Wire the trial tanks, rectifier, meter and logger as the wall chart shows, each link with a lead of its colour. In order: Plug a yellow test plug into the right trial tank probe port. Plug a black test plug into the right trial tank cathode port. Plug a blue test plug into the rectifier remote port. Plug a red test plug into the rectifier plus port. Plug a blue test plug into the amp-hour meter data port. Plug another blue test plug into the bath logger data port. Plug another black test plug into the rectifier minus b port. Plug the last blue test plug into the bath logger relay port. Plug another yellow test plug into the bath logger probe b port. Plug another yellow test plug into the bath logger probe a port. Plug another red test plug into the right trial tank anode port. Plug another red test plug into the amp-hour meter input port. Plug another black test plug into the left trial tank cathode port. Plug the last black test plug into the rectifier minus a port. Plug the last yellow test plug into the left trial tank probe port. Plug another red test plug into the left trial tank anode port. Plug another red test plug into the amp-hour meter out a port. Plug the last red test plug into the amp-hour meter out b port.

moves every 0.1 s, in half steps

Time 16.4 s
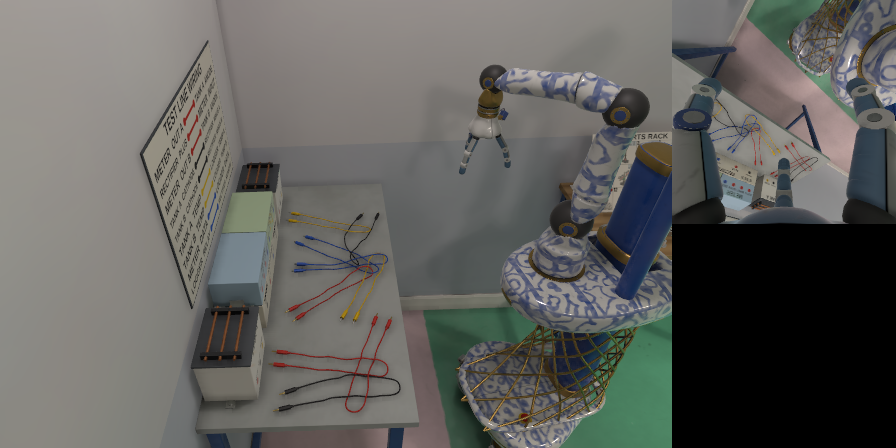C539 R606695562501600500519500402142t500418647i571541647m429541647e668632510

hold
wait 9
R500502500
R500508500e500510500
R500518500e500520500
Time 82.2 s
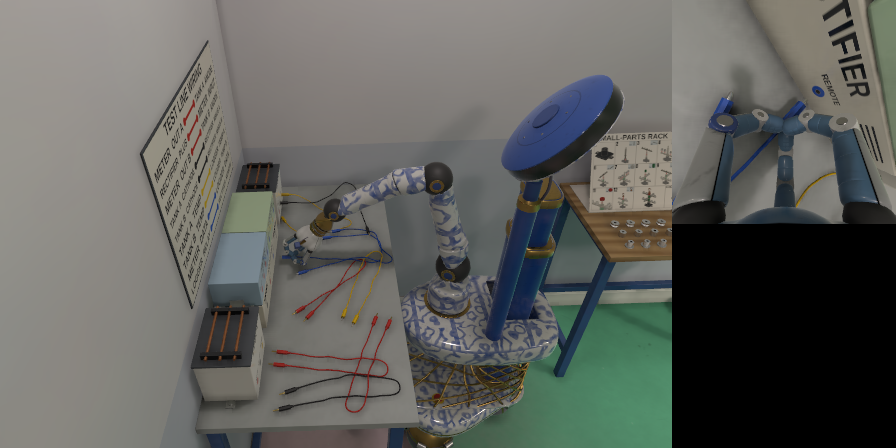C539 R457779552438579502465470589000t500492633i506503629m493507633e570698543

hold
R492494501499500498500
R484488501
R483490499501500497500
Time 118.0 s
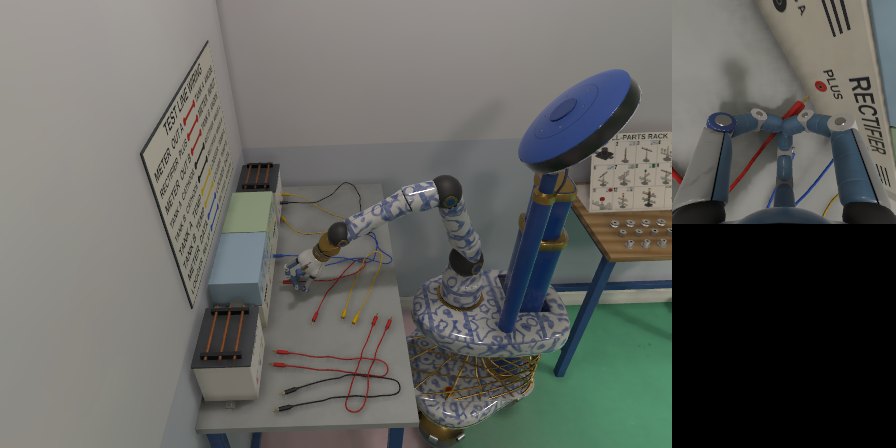C539 R459779523438578503465469589000t500490633i505502630m493505633e573701530

hold
hold
hold
hold
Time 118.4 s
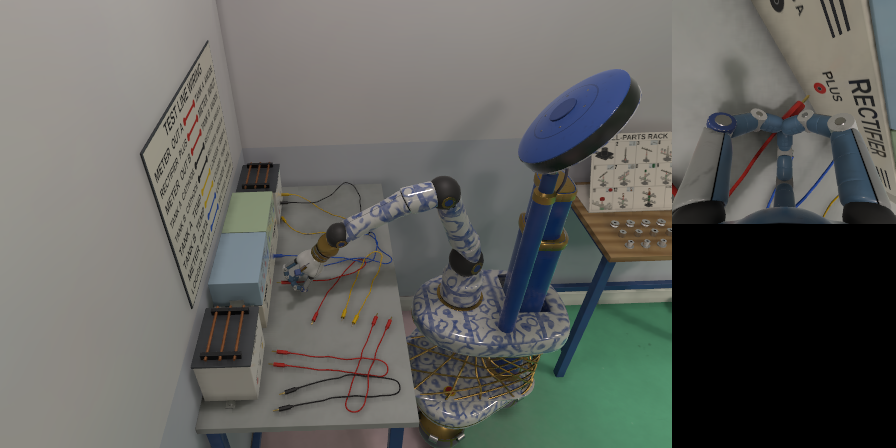C539 R459779523438578503465469589000t500490633i505502630m493505633e573702530

R490494501499502496500
R482488502500502494500
R481490500500502494500
R485494500
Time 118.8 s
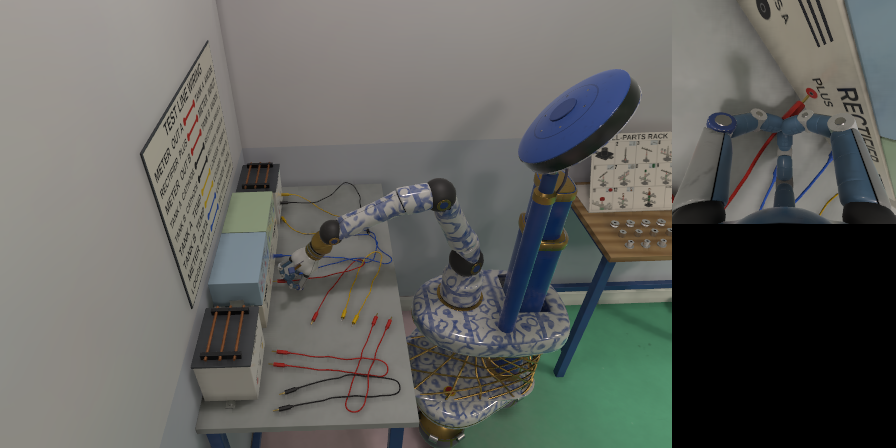C539 R455777523441581504466471589000t500490633i505502630m493505633e570703529

R490500503
R493504504500500500500
R493506504
R493506504
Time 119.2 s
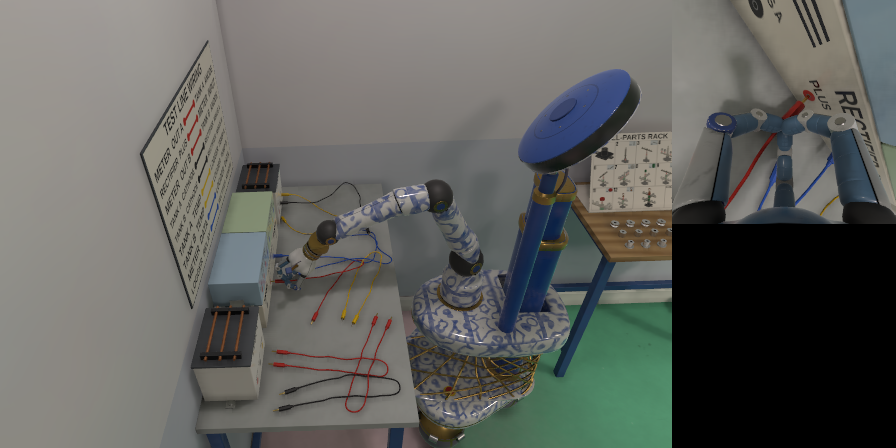C539 R453778524441581504466471589000t500490633i505502630m493505633e568704529

R494502502
R496498499
hold
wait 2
R498498501
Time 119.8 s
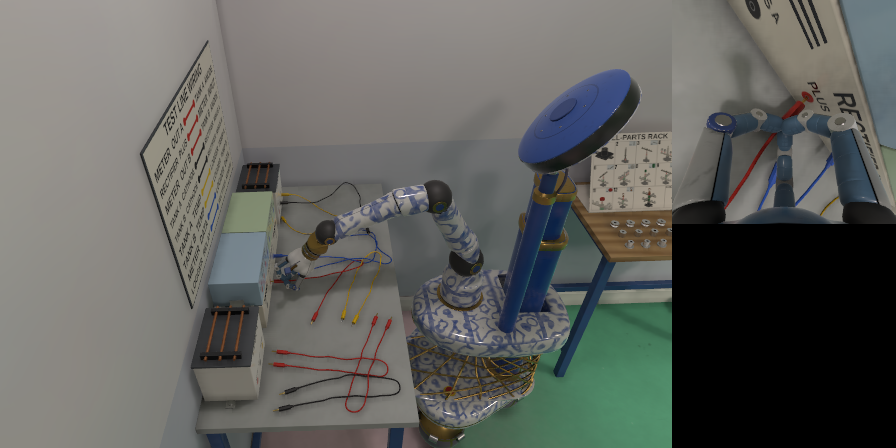C539 R453778524441581504466471589000t500490633i505502630m493505633e567704529

R494498500501500504500
R492500501500500506500
R489500499500500506500
R487500500
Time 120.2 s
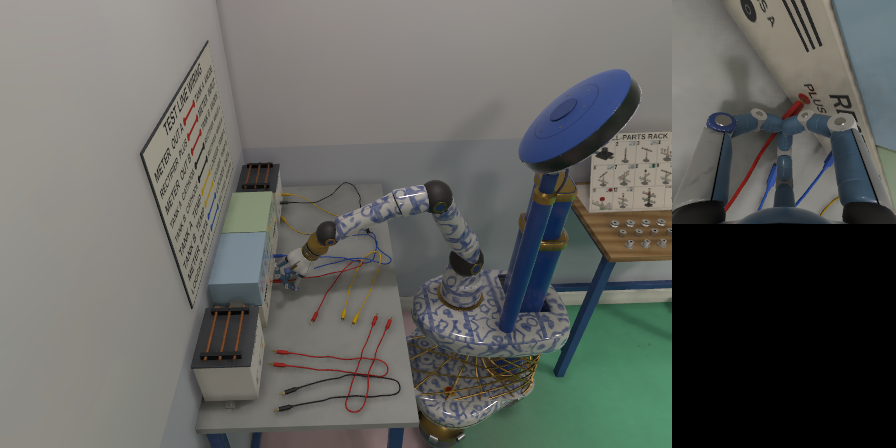C539 R452778524439579504466469589000t500490633i505502630m493505633e567704529

R489500499501500504500
R488500502
R485500500
R483500499i489494492m516490487
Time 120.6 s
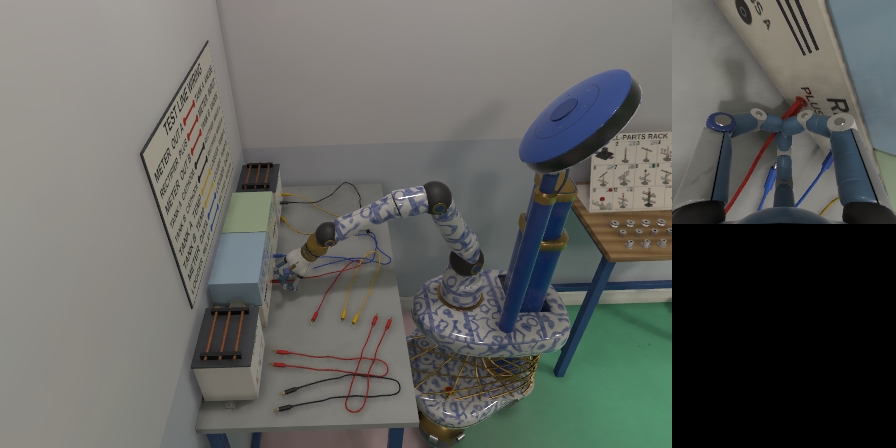C539 R450778524438578505467468589000t500490633i505502630m492505633e566705528

R483500499
R485502500
hold
hold
R494502500t500510493i491496493m514492488
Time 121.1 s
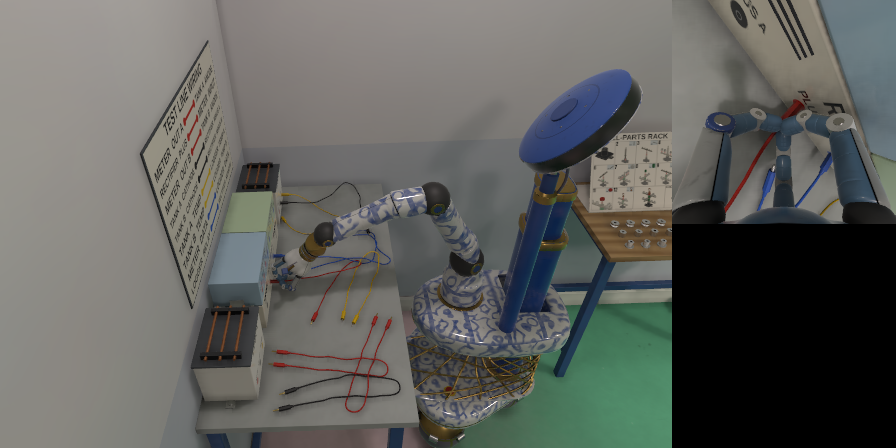C539 R449778524438578505467468589000t500489633i504502630m492504633e565705528

R498502501t500503496i499501498m506497494
R500502500t500496499i508506502m496503498
R502498499t500499500i505504503m498502500
R515488500t500493501i510506503m492505500
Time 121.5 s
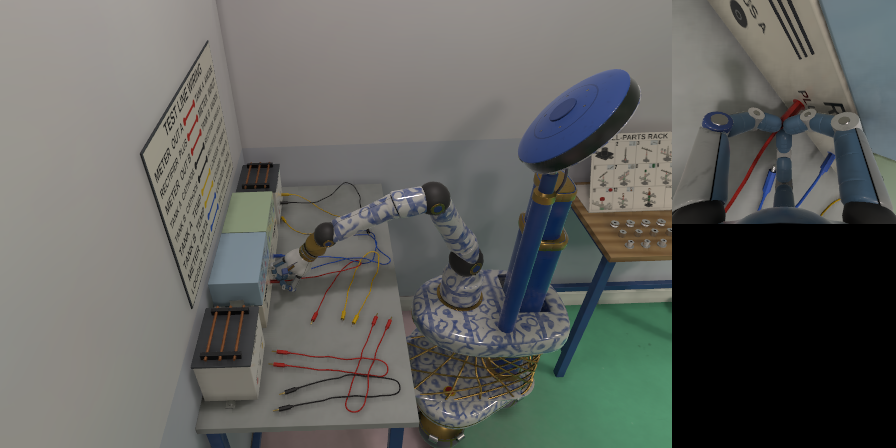C539 R449778524437578505467468589006t500487632i509505631m490506632e566705528

R530478501t500493501i510506502m492504501
R554464506499496498500i507504501m494503500
R570456515499490496500i503502500
R566468536500476494500
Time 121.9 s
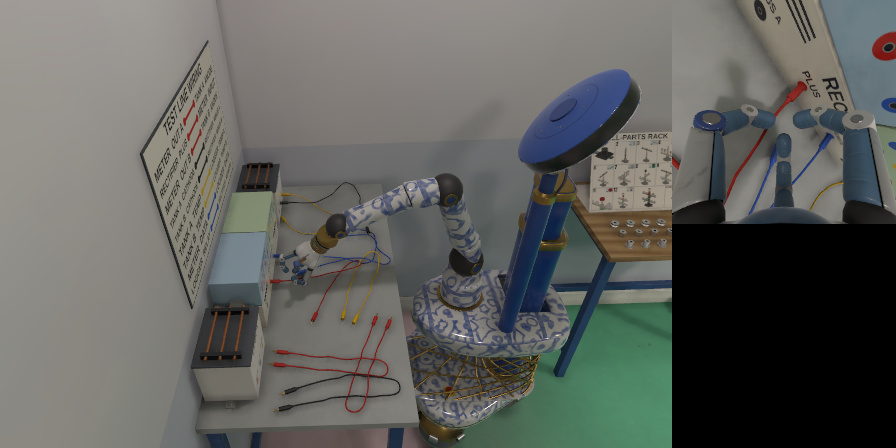C539 R460770525438578502464469588023t500481633i517510633m483509632e577700533

R554488556501460489500
R544502566502454487500
R535510564502452487500
R523520553503456489500
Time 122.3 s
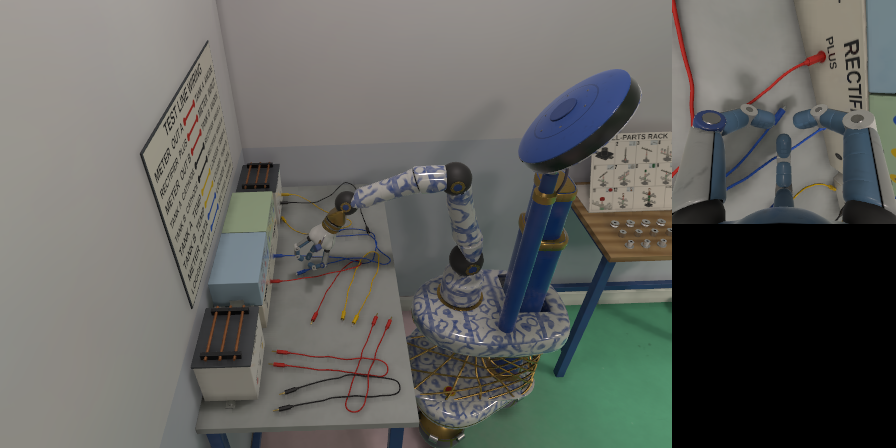C539 R471770538446583484435471571023t500480633i517510632m483510632e583697542

R514526544501462491500
R507526527500476494500
R500522513501488496500
R499514504501494497500
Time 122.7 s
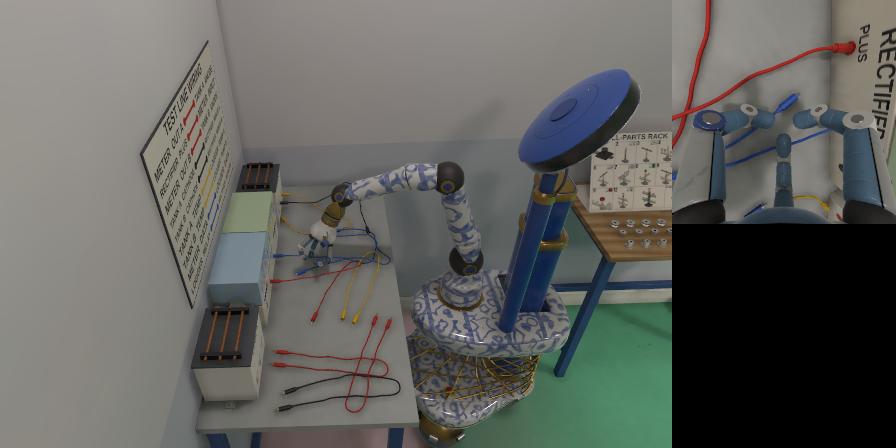C539 R473776543454585475421474556023t500480633i517510632m483510632e578699544

hold
hold
hold
hold
R496506495500502500500
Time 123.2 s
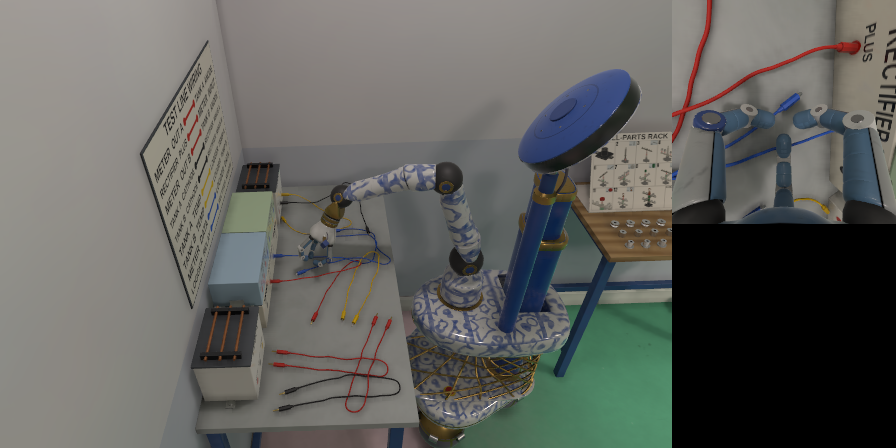C539 R473776544455586475421474555023t500480633i517510632m483510632e577699544

R492514488500504500500
R488522483500506500500
R486526483500508500500
R489526491
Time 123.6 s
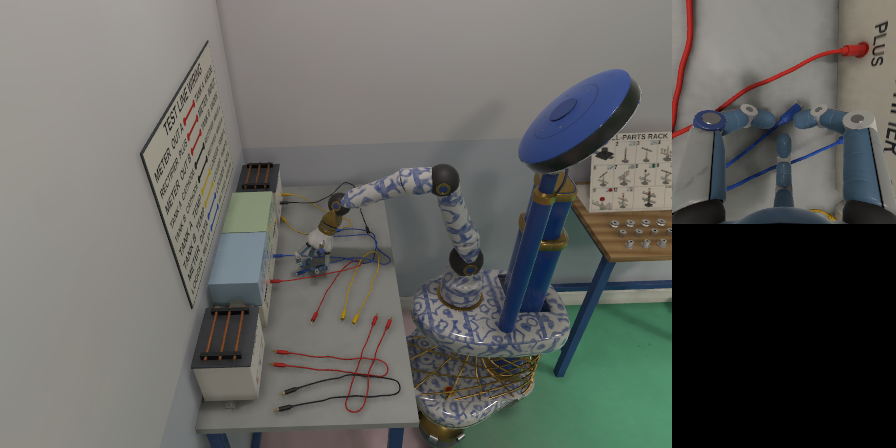C539 R470781540454586477423475559023t500480633i517510632m483510632e575700543

R491522499500502500500
R494512502
hold
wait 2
R500502500
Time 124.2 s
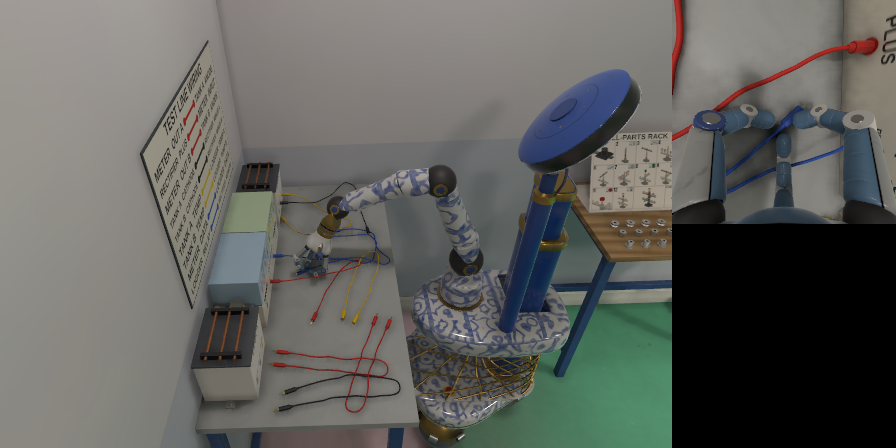C539 R469784541454586477424475559023t500480633i517510632m483510632e573701543

R499506503
R497508503
R497508503
R497506503
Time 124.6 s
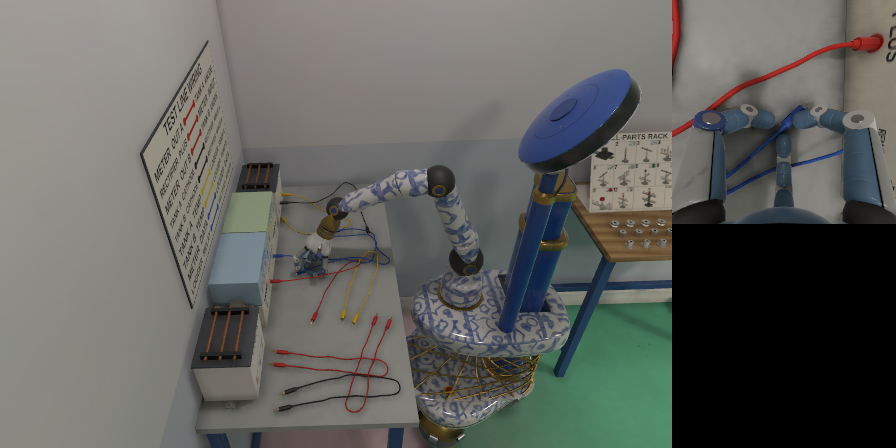C539 R469785541454586477424475559023t500481632i517510632m483509632e572701543

R500500500
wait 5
Rt500501500i499500500
Rt500505500i496498500m504498500
hold
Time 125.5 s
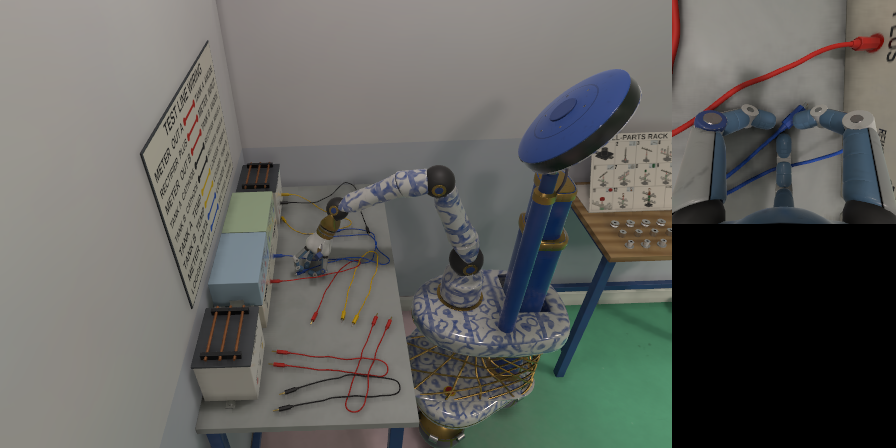C539 R469785541454586477424475559020t500482633i516510632m484509632e572701543

Rt500505500i496497500
Rt500504500i496497500m504498500
Rt500504500i496497500m504498500
Rt500504500i501500500m504498500
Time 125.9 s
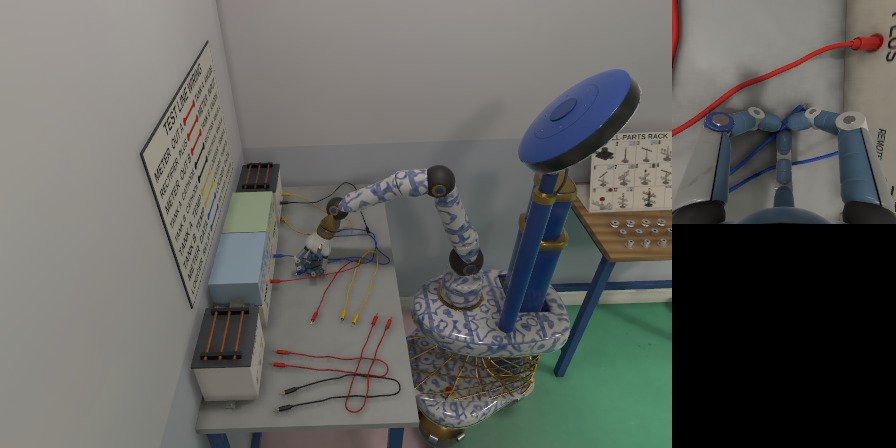C539 R469785541454586477424474559011t500488632i512507633m488507632e572701543

Rt500504500i501501500m499500500
Rt500504500
Rt500501500i499500500m501500500
Rt500502498i495497497m506497497
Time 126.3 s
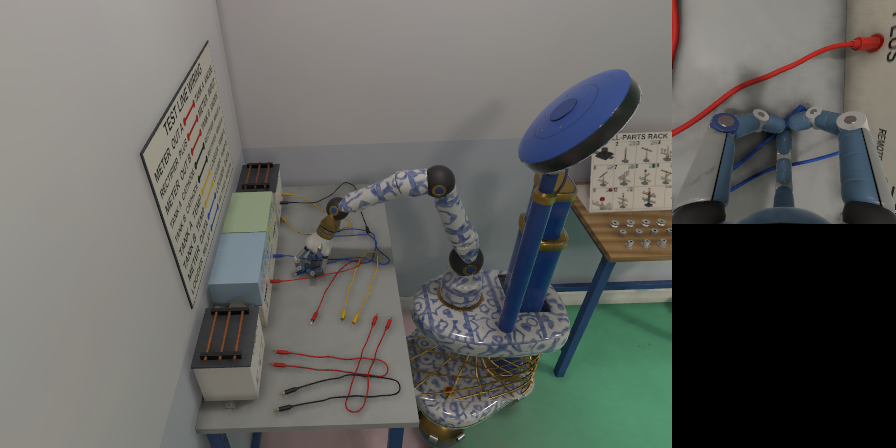C539 R469785541454586477424475559008t500492633i513507633m488507633e572701543

Rt500502498m507496497
Ri495497497
R500502500t500504497i496498498m506496496
Rt500505496i496498498m507496495
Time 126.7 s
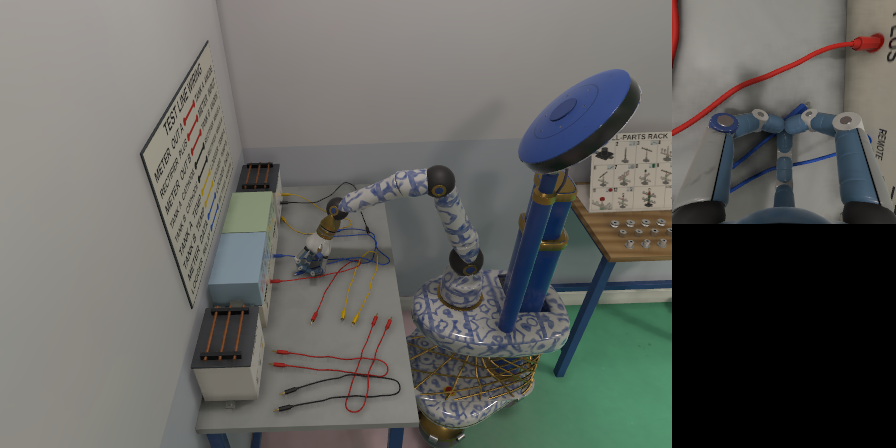C539 R469785541454586477424475559002t500492633i508504630m491506632e572701543

R500502500t500504497i498499499m505496496
R500504500
R500502500t500505497i497498499m506495495
R500500500t500506497m507494495
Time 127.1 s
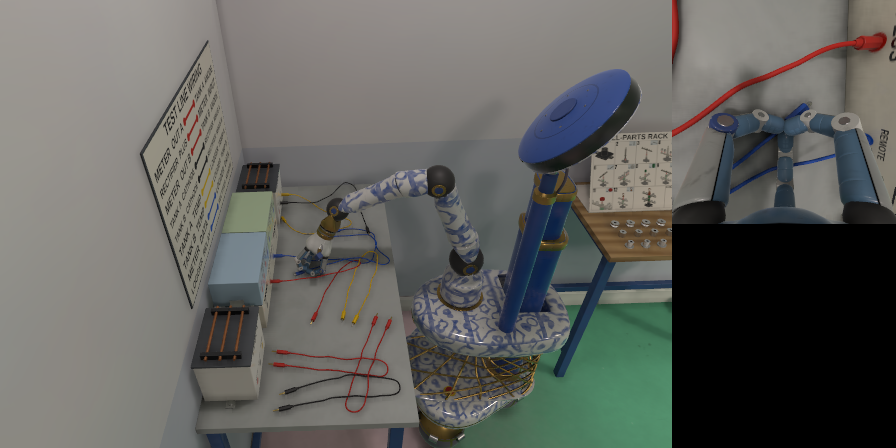C539 R469786541454586477424474559001t500492632i507504629m492507632e572701543

R500494500t500506496i496497498m508493494
R500488500t500507495i495497497m508493493
R500480500t500506497i497498499m506494495
R500476500t500504498i499499500m504495497
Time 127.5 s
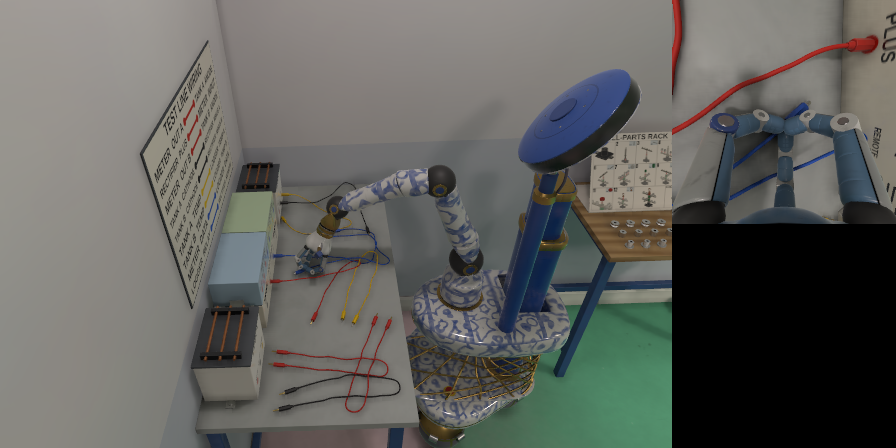C539 R469784541454586477424474559001t500492632i506504630m492507633e573701543

R500474500m505495496
R500474500t500505497i498498499
R500482500
hold
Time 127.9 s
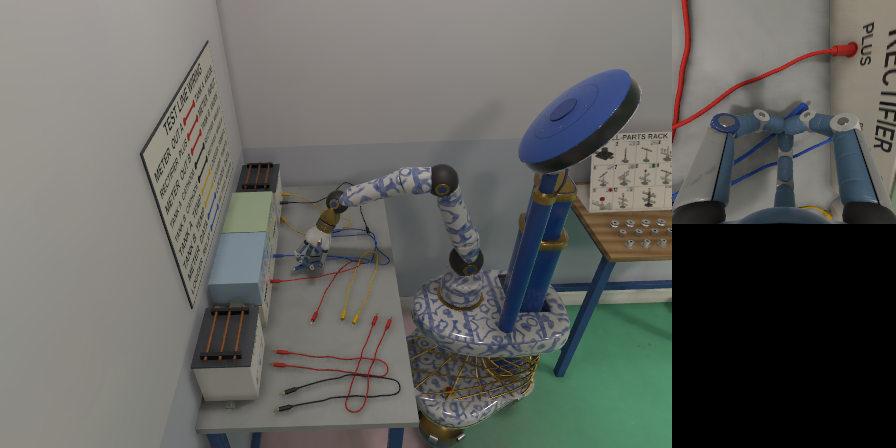C539 R469778541454586477424474559001t500493633i507504630m492507633e574700543

Rm506494495
Rt500506496i496497497m507494494
R500498500t500507495i495497496m508493493
R499486498501502502500t500508494i493496495m510492492
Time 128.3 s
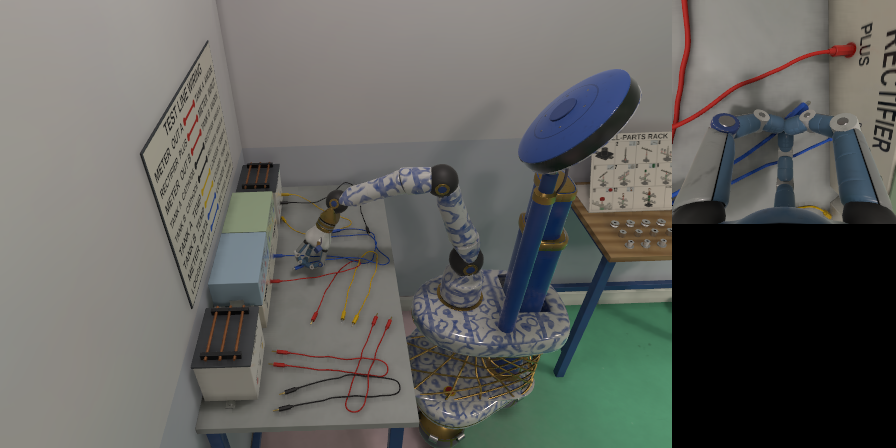C539 R469778541454586477424475559001t500493633i506504630m492507633e574700543

R500470494499506503500
R501450483497516505500m510492491
R499432471497528509500t500509494
R498424461497536511500
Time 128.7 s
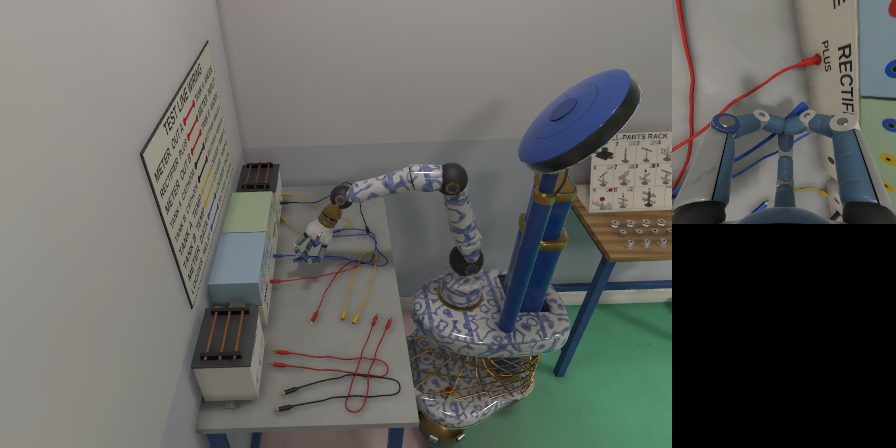C539 R468765536446583484436472571000t500493633i506504630m493507633e580698542

R492426456498540513500t500509493i492495494m511491490
R476442464497534511500t500510493i491494493m513490489
R458460474499522509500t500511491i490493491m514489487
R455480485499512504500t500511492i490493492
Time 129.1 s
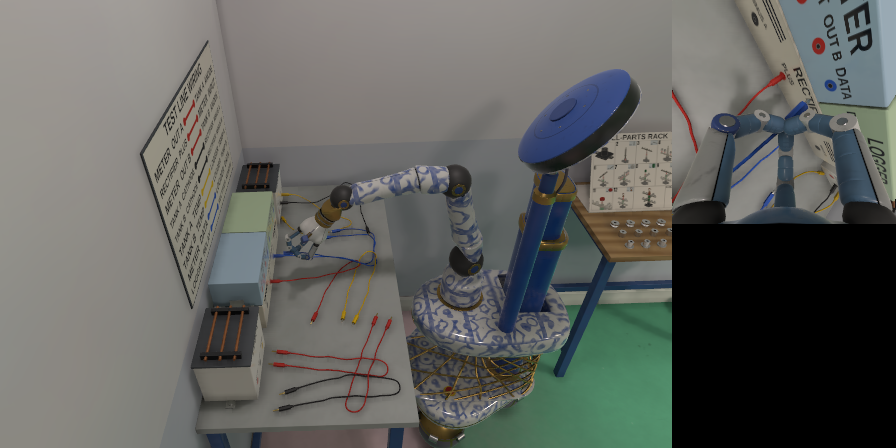C539 R462754530438578496455469584000t500493633i506504630m493507633e582698538

R468492493499506503500m513490488
R481498500t500509493i492495494m511491490
Rt500509494i493495495m510491491
hold
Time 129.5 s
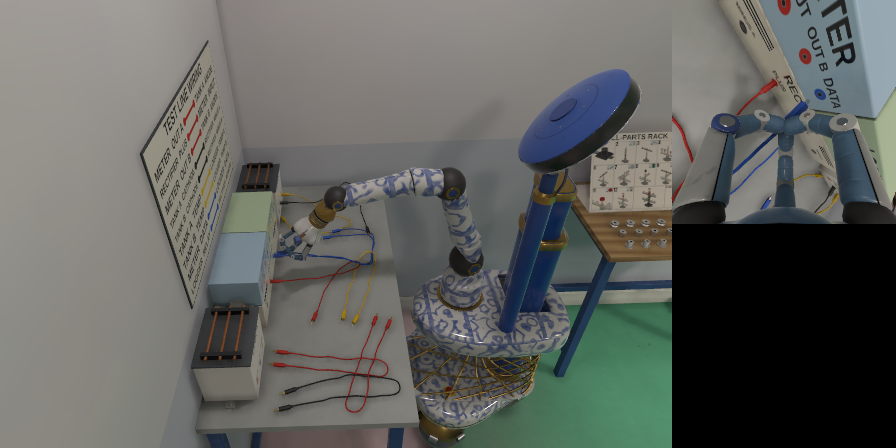C539 R458753529438578497456469584000t500493633i506504631m493507633e578699537

hold
hold
R490496501500502500500
R482492502500506500500
R481494500500506500500
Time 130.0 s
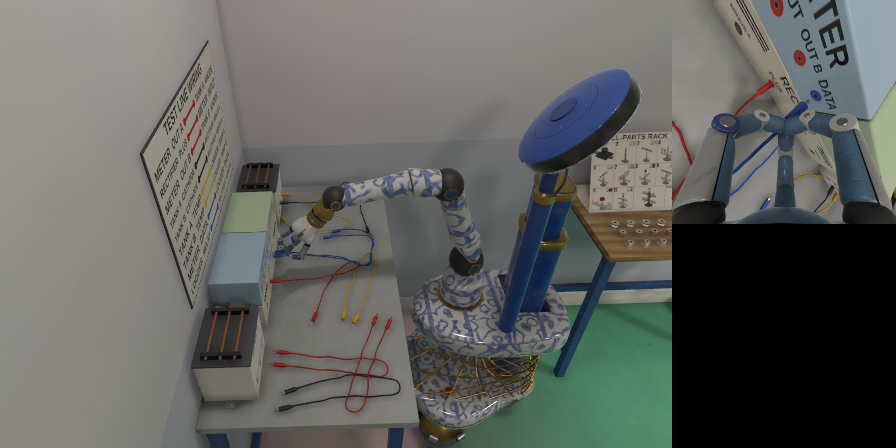C539 R456753530438578498458469585000t500493633i506504631m493507634e576700536

R485496500500504500500
R490500501
R493504504
R495506504
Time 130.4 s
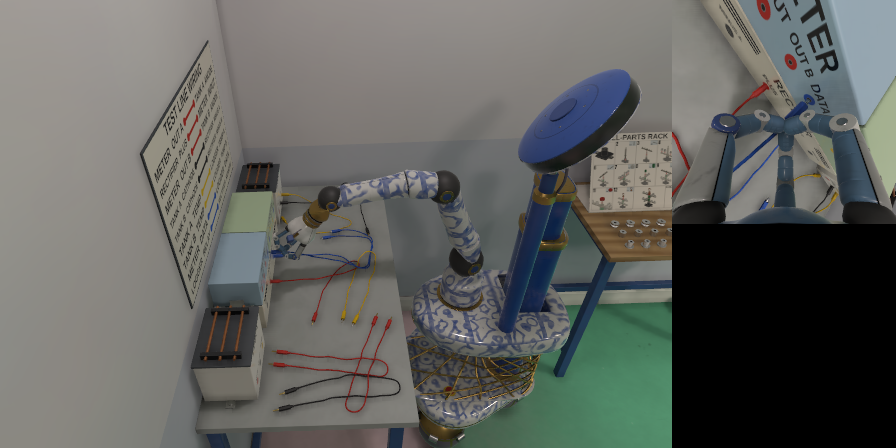C539 R454753530438578499460469586000t500493633i506504631m493507634e574701536

R495506504
R496502501
R496498499
hold
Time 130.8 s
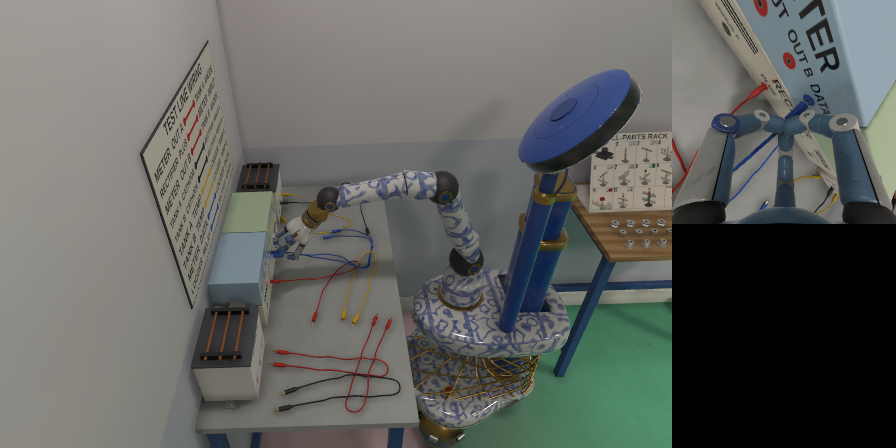C539 R453753530438578499460469586000t500493633i506504631m493507634e573701535

Ri492495494m511491490
Rt500511492i491494492m513490488
Rt500512491i490493491m514489487
R498498501i489493491
R496498499
R492500501
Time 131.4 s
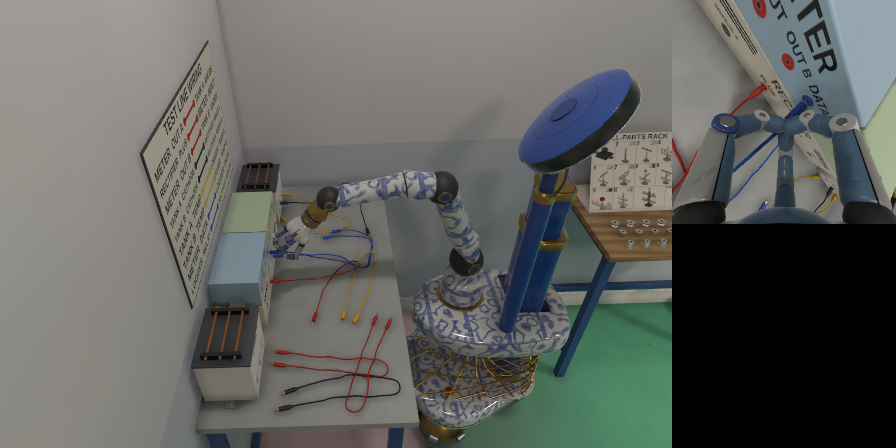C539 R452753530438578499460469586000t500493633i506504631m493507633e572701535

R487500500
R485500500501500502500
R485500500
R483500499m515489487
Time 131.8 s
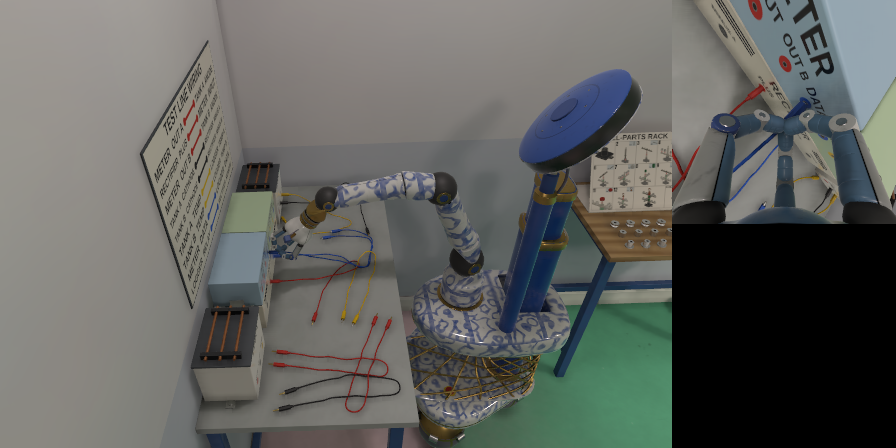C539 R451753530437578499460469586000t500493633i506504631m492506633e571702535

R479502500
R484502501
R484502501
hold
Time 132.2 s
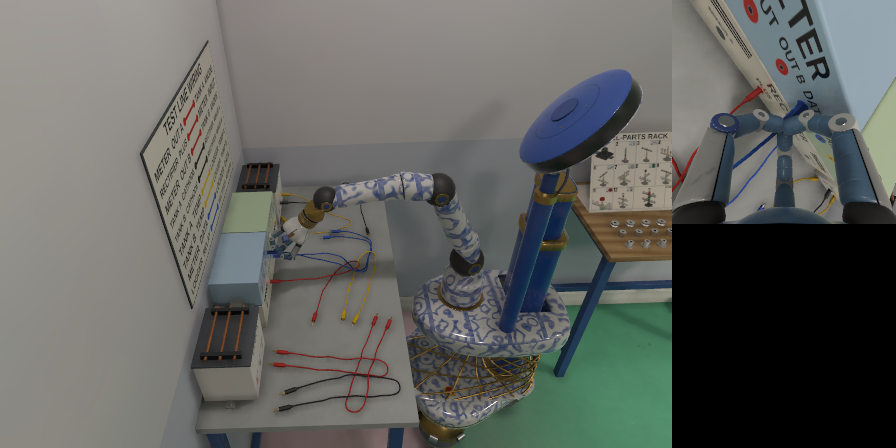C539 R450753530437578499460469586000t500492633i506504631m492506633e570702535

hold
hold
hold
hold
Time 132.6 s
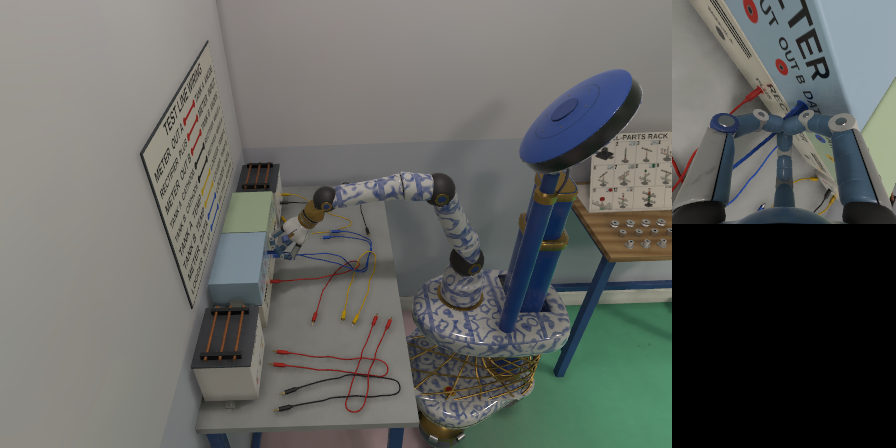C539 R450753530437578499460469586000t500492633i506503631m492506633e570702535

hold
hold
hold
R490502501
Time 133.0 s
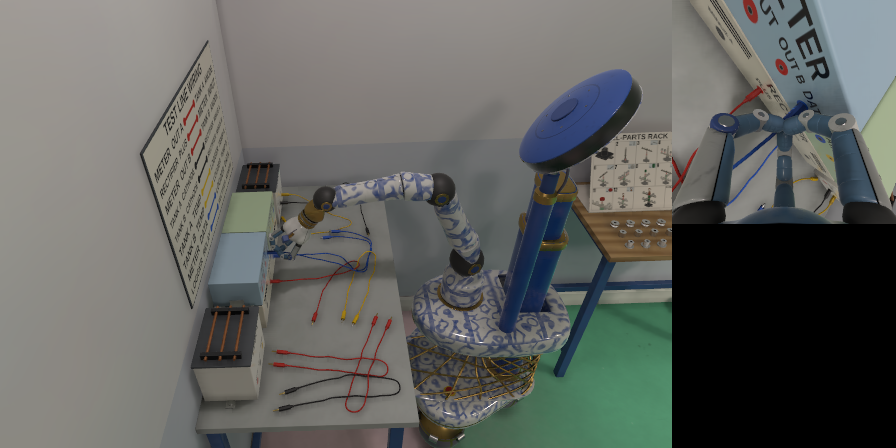C539 R450753530437578499460469586000t500492633i506503631m492505633e570702535

R496502501t500509493i494496494m511493490
Rt500499497i502501499m501498496
R501500502t500498499i503501502m500499499
R515488501t500492500i508505503m494503500
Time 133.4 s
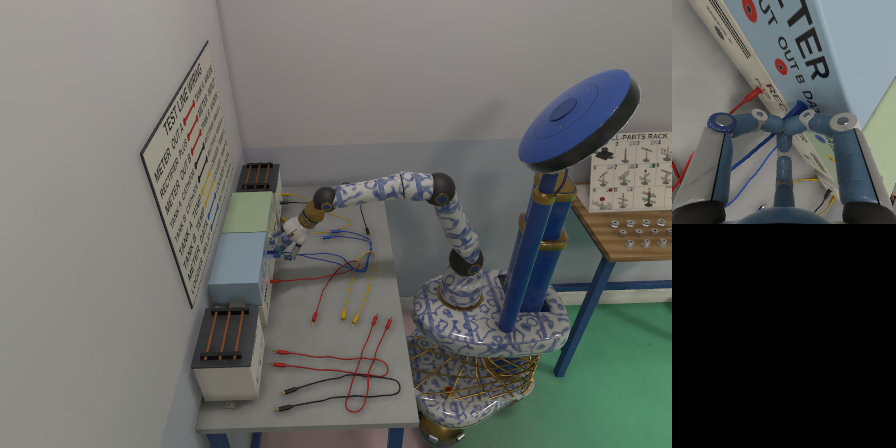C539 R450753530437578499460468586001t500491632i506504630m492505632e571702535

R536476501t500488501i510506503m489505501
R564462509t500490500i508505501m491505500
R584462526499500498500t500496500m495502500
R584486553499502496500m499501500
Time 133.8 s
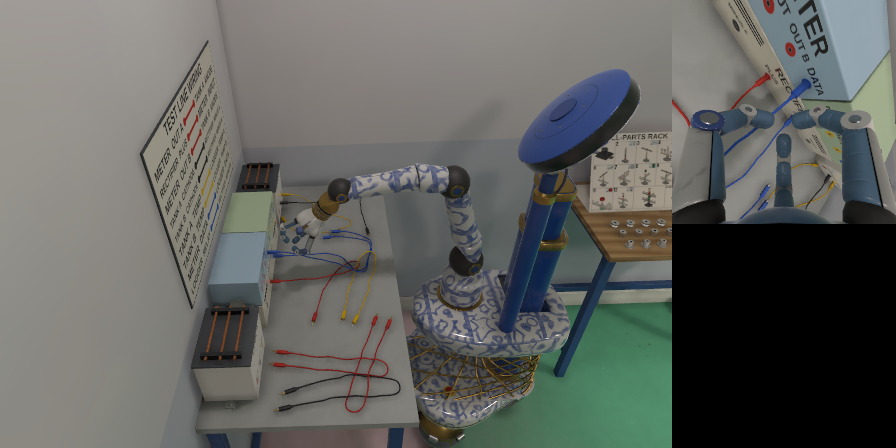C539 R463746533437577499460468586023t500479632i516509633m483510632e584697539

R575520577500502494500t500501500
R568538589501500491500
R565542593501502491500
R563542591499502492500
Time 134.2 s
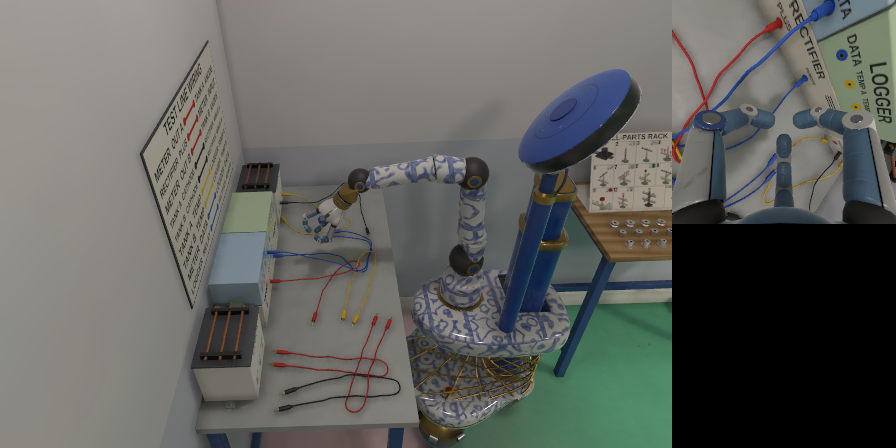C539 R479753552440580500460470586023t500480632i517510633m483510632e597695544

R563542591499502492500
R563542591499502492500
R563542591501502491500
R563542591502502493500
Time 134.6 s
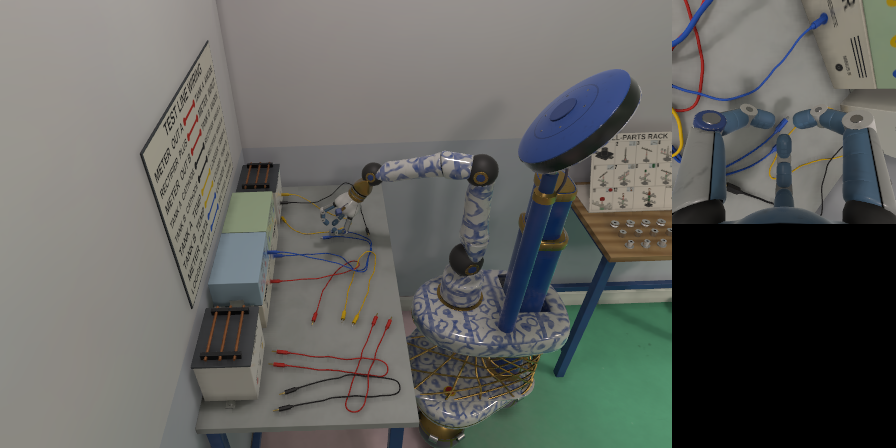C539 R493762572444583500459472587023t500480632i517510633m483510632e604695547

R560544590500502494500
R548544579500502494500
R535544562502502493500
R517536541
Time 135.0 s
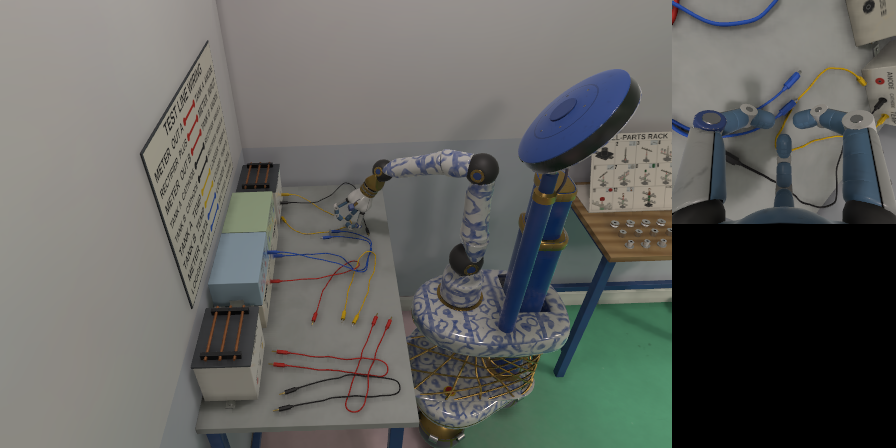C539 R504772589447585500459474587023t500480632i517510633m483510632e603695548

R502526520
R498514507
R499504503
hold
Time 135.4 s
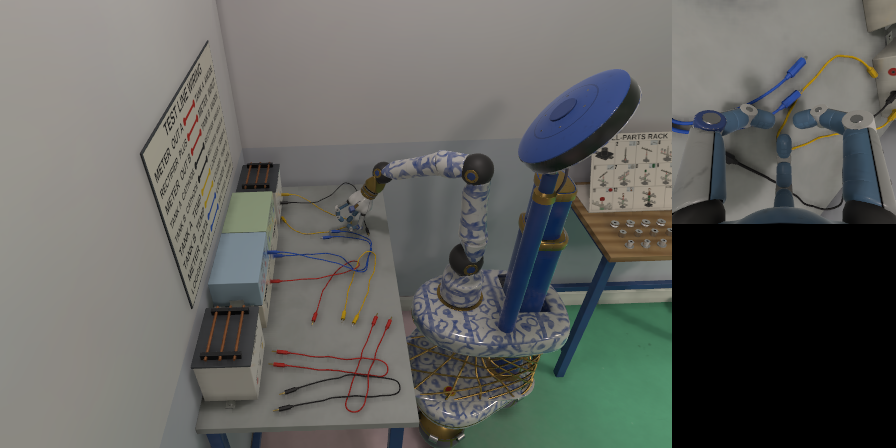C539 R504776592448585501459474587023t500480632i517510633m483510632e600695548

hold
hold
R492506496
R486514494
R479522492
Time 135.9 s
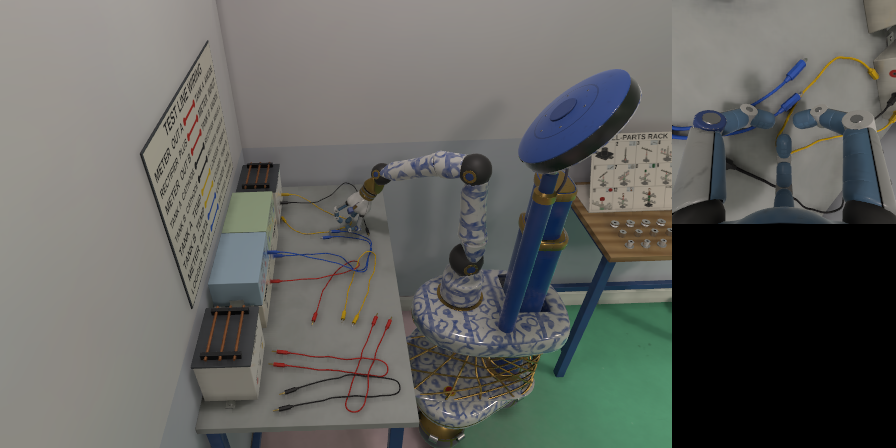C539 R503778591448586501459474587023t500480632i517510633m483510632e598695548

R477526493
R483526499500498500500
R491522505
R495512504500500500500
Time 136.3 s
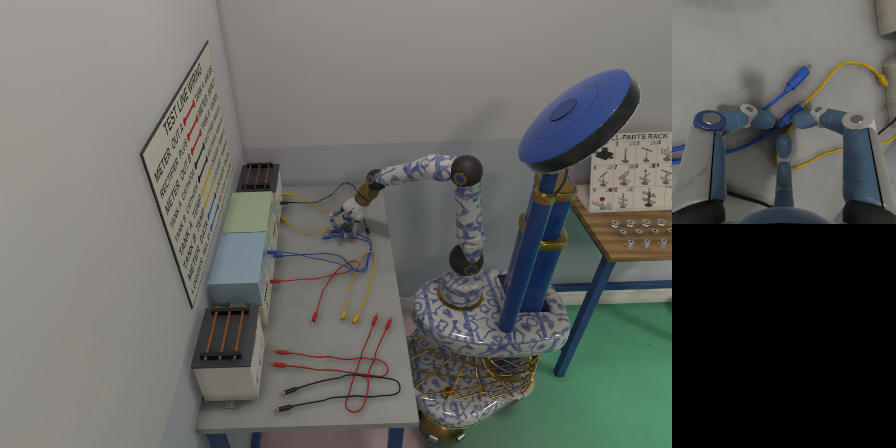C539 R499783591448586500458474587023t500480632i517510633m483510632e592696548

R498504501
hold
hold
R501502502
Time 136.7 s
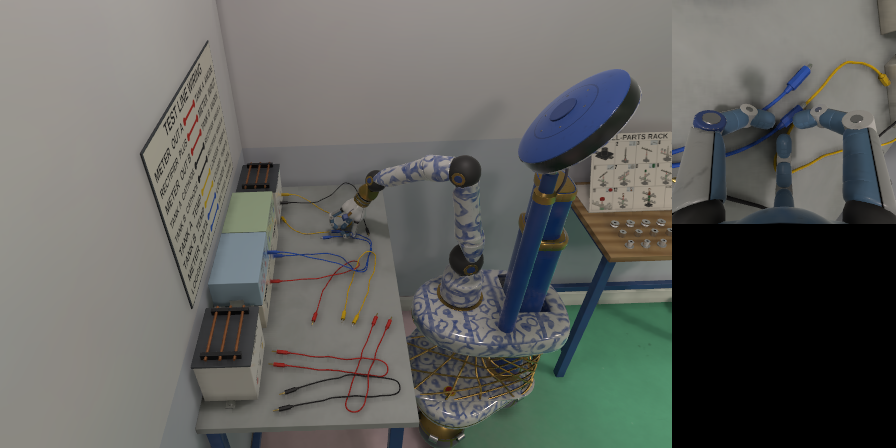C539 R499784591448586501458474587023t500480632i517510633m483510632e591696548

R499504503
R499506503
R499506503
R499506504
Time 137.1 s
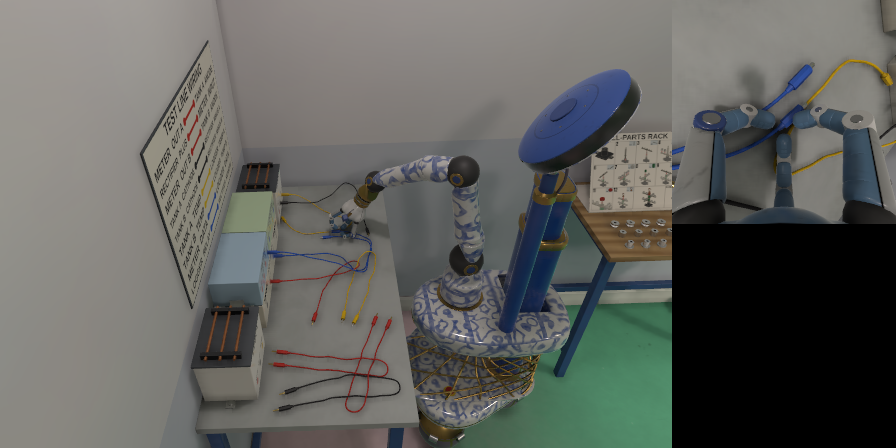C539 R498785591448586501458474587023t500480632i517510633m483510632e590696548

R500500500
hold
hold
hold
